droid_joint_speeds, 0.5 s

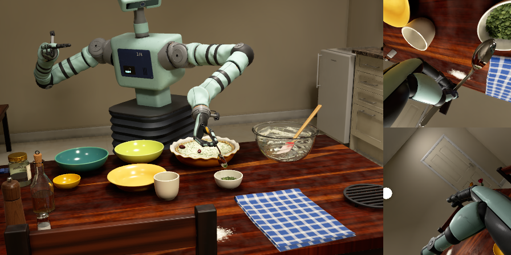R joints 44 54 -16 127 69 -30 119, 469 -73 1223, -4 98 17, 100 4 1, 81, tips 13 -10 103, 18 89 104, 3 90 105. L joints 18 97 -34 103 41 -54 -10, 475 622 937, 32 92 -24, -66 40 64, 0, tips 14 -35 104, 18 -44 106, 5 -44 105. Torso joints 236. Camera 1725 1348 1405, -81 -52 -28, -54 84 -3

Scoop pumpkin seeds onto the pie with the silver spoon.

[0.00, 0.00, 0.00, 0.00, 0.00, 0.00, 0.00, 0.00, 0.000, 0.000, 0.000, 0.000, 0.000, 0.000, 0.000, 0.000, 0.000, -0.11, -0.07, 0.02, -0.02, -0.29, 0.11, 0.13, 1.00, 0.000, 0.000, 0.000, 0.000, 0.000, 0.000, 0.000, 0.000, 0.000, 0.000]
